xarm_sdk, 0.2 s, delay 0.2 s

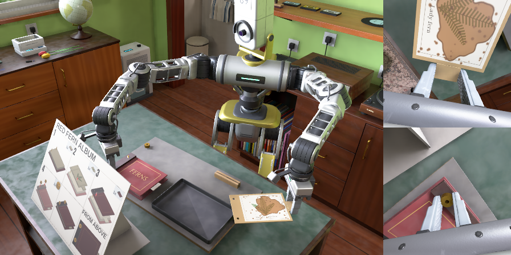R 560 -422 902, 0 0 -100, -74 -67 0, 20. L 603 211 926, 0 0 -100, -95 -33 0, 39. Base. Camera 1417 113 1718, -80 -22 -56, -27 96 1
right.set_servo_cartesian([559.7, -422.3, 901.6, 180.0, -0.1, -48.0])
right.set_gripper_position(152)
left.set_servo_cartesian([603.3, 211.4, 925.9, 179.9, 0.0, -70.9])
left.set_gripper_position(300)
base.move(0.0, 0.0, 0.0)

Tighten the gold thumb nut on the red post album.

right.set_servo_cartesian([559.7, -422.3, 900.6, 180.0, -0.1, -64.5])
right.set_gripper_position(86)
left.set_servo_cartesian([603.2, 211.3, 926.0, 180.0, -0.1, -70.9])
left.set_gripper_position(236)
